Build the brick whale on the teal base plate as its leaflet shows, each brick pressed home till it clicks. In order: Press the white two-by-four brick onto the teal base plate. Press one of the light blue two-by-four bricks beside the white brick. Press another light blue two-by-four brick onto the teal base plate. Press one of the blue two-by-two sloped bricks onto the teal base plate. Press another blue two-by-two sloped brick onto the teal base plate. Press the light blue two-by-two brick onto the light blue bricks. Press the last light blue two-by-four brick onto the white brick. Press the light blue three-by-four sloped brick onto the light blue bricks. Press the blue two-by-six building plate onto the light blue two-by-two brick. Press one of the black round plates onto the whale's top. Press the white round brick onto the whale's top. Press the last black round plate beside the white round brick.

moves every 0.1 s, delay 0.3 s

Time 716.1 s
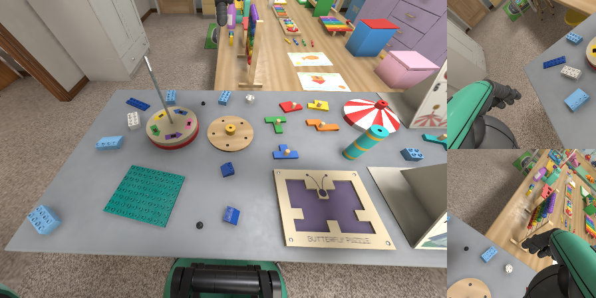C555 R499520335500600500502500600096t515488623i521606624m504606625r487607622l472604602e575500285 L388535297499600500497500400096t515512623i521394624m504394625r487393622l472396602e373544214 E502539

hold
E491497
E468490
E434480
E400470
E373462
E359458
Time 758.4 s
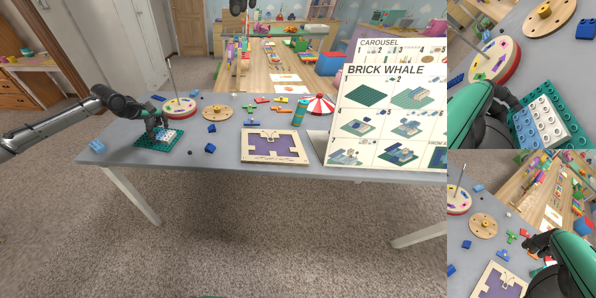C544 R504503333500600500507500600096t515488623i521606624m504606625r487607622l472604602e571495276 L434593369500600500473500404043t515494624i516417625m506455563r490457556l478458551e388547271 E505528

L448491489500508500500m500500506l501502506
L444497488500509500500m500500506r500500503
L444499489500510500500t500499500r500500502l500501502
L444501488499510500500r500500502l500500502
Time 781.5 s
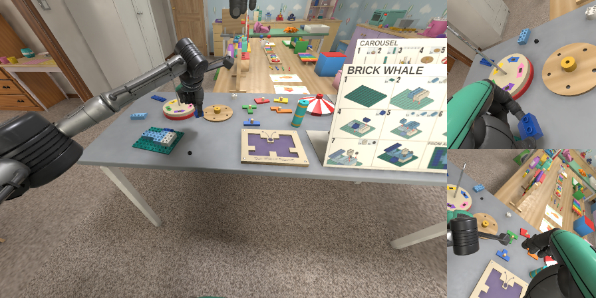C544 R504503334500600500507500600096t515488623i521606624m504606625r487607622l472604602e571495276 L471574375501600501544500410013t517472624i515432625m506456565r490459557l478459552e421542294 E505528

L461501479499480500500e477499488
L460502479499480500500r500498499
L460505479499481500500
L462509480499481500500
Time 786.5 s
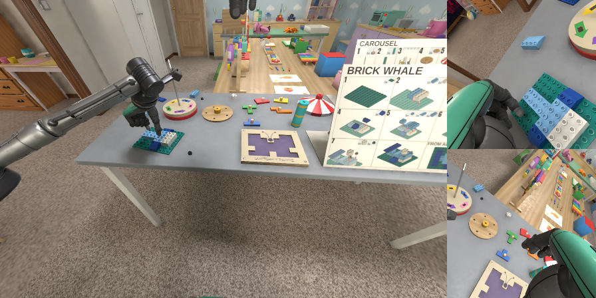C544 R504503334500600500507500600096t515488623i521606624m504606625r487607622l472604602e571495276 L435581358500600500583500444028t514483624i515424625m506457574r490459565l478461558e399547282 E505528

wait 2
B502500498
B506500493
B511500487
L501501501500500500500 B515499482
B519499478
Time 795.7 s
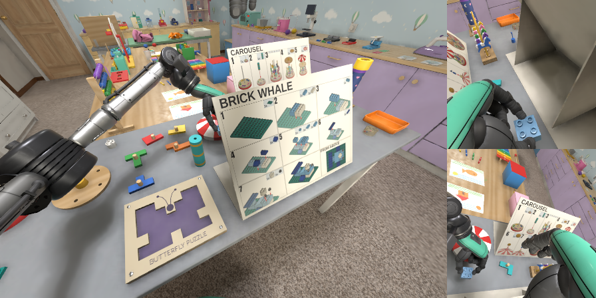C544 R504503334500600500507500600096t515488623i521606624m504606625r487607622l472604602e571495276 L493572350518589457407500462013t515472624i516432625m507457565r490459558l479460553e424551294 E505528

L452484470
L453493465499502500500r500499499l500499499
L455501461499503500500
L456506459
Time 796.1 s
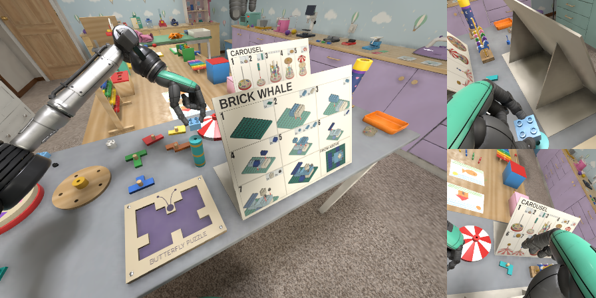C544 R504504334500600500507500600096t515488623i521606624m504606625r487607622l472604602e571495277 L474561341517589457407500464013t515472624i516432625m507456563r490458557l478459552e408548288 E505528

L457507459499502500500
L457509458499503500500e463491454
L457509458
L457509458499502499500t505470489m500499500r500499500
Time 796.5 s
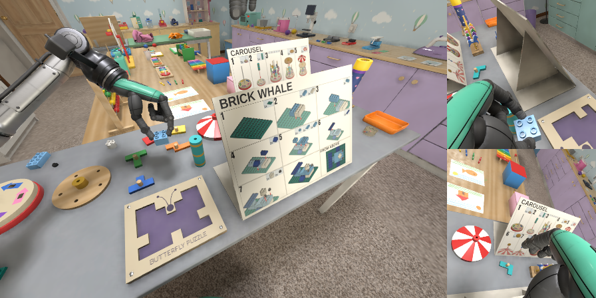C544 R504503334500600500507500600096t515488623i521606624m504606625r487607622l472604602e571495276 L455561325515589457406500466013t515472624i516432625m507456563r490458556l478458551e391550274 E505528

L457509459499502499500
L458509459499503500500
L458509459
L457509458499502500500
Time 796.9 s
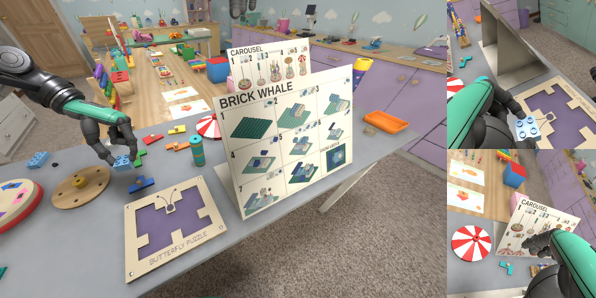C544 R504503334500600500507500600096t515488623i521606624m504606625r487607622l472604602e571495276 L438564307515589456405500469014t515472624i516433625m507455563r490457556l478458551e377544253 E505528

L457509459499502499500e502458451
L457509459
L457509459500502500500
L457509459500502500500
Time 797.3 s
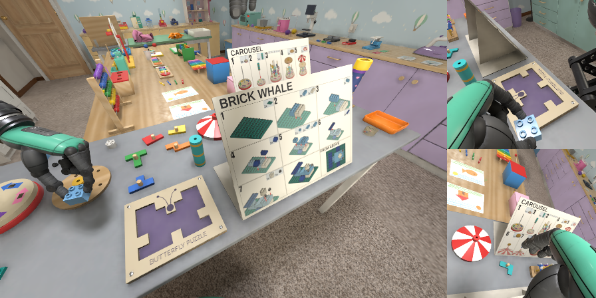C544 R504503334500600500507500600096t515488623i521606624m504606625r487607622l472604602e571495276 L421568290513588455404500472014t516473624i516433625m507455563r490457556l478458551e372525230 E505528

L457508459
L456509459
L454510461
L452511464
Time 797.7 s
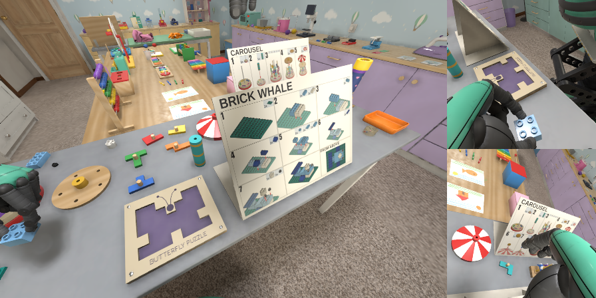C544 R504503334500600500507500600096t515488623i521606624m504606625r487607622l472604602e571495276 L404572273512588455403500474014t516473624i516433625m507455563r490457556l478458551e375512213 E505528

L450511467
L448512471
L447513475
L449514480
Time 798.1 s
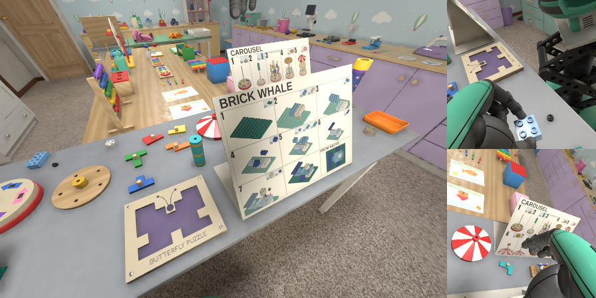C544 R504503334500600500507500600096t515488623i521606624m504606625r487607622l472604602e571495276 L385576257512588455403500474014t516473624i516433625m507455563r490457556l478458551e380508203 E505528

L452514483
L459514486
L467513489
L477514493
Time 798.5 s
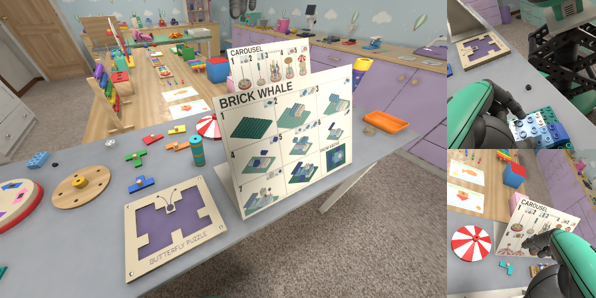C544 R504503334500600500507500600096t515488623i521606624m504606625r487607622l472604602e571495276 L365581247513588455403501474014t516473624i516433625m507455563r490457556l478458551e379509204 E505528

L486514496
L494509498
hold
hold
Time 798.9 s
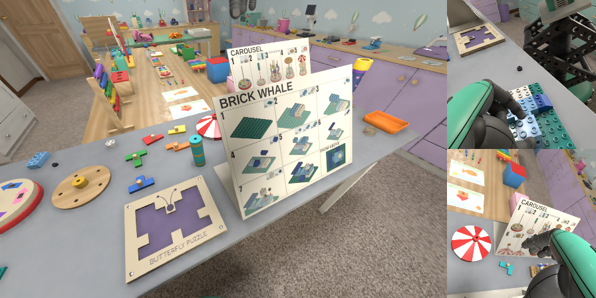C544 R504503334500600500507500600096t515488623i521606624m504606625r487607622l472604602e571495276 L353586243512588454403500474014t516473624i516433625m507455563r490457556l478458551e376514209 E505528

hold
L501500499501499501500
L503500499502499501500
L502501499
L501502499
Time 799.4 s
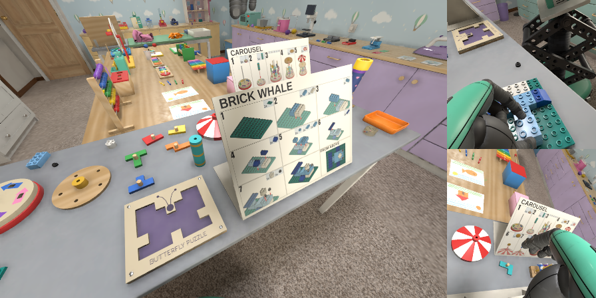C544 R504503334500600500507500600096t515488623i521606624m504606625r487607622l472604602e571495276 L352588243512588454403500475014t516473624i516433625m507455563r490457556l478458551e375515210 E505528

L500503500
L500504500
hold
hold
